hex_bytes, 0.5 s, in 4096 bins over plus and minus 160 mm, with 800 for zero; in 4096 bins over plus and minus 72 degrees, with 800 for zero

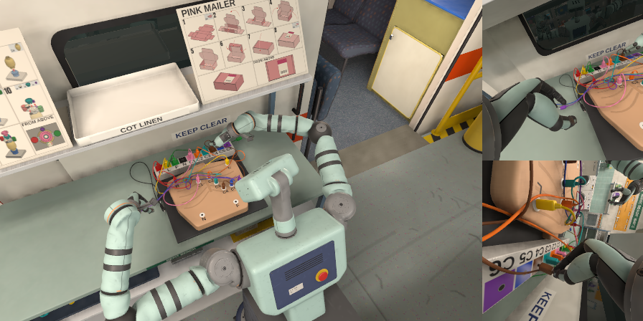R -143 1002 945, -58 67 45, -62 -1 -78, 0, tips 11 33 104, 15 40 105, 5 37 56. L -324 896 563, 33 91 26, 61 0 -79, 16, tips 13 -19 104, 13 -59 105, 5 -36 62. Base. Camera 1096, -1 76 65, 100 2 0

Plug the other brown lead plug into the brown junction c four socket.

8367E083A800800800FFF80480E8048008008008007F3819800800800800800800CC4800800800800800800800800800800800800
